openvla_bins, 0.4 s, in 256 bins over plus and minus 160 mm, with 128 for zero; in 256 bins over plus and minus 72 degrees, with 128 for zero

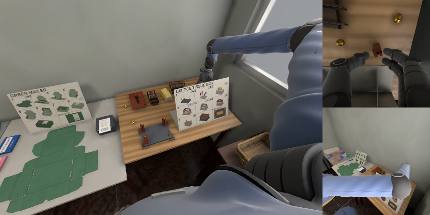R 354 -161 1047, 1 67 74, 97 -19 16, 35, tips 0 -30 176, 15 28 178, -15 28 178. Base. Head -19 48. Camera 1587, 0 -67 -75

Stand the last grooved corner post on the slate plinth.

128 134 135 129 129 129 58 128 128 128 128 128 128 128 128 128 128 128 128 128 128
